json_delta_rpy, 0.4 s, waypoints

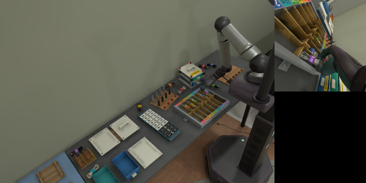R 400 40 63, 44 2 -90, 10 99 7, 21, tips 15 29 124, 23 66 126, 6 65 125, -10 43 56, -22 42 51. Base. Camera -389 1202 1298, 63 -41 -66, -63 -77 -12

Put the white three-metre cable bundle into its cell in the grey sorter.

{"arm": {"position": {"x": -0.1, "y": -0.5, "z": -4.1}, "grip": 0.07, "thumb": {"thumb_x": 2.5, "thumb_y": 27.1, "thumb_z": -10.0}, "index": {"index_x": -2.1, "index_y": -16.7, "index_z": -5.9}, "middle": {"middle_x": -0.6, "middle_y": -11.9, "middle_z": -4.7}, "ring": {"ring_x": -0.2, "ring_y": -0.2, "ring_z": -0.1}, "little": {"little_x": 0.7, "little_y": -0.8, "little_z": 0.6}}, "base": {"forward": -0.1, "left": -0.1, "turn_left": 0.0}}
